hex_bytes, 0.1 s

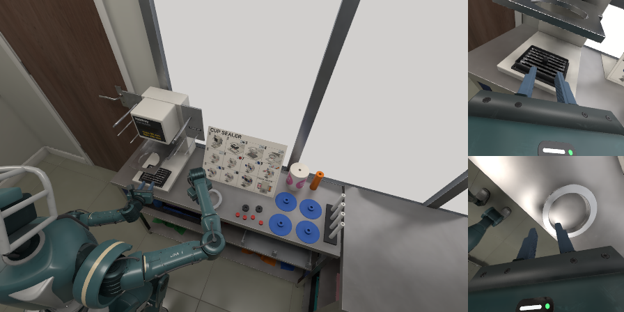R -135 1021 577, 0 100 1, 75 -1 66, 34. L -412 1005 652, 5 33 94, 100 0 -5, 36. Base. Camera 1077, 2 76 64, 100 -3 0

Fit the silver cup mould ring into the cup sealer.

800800876800800800B05800800800800800800AD5800800800
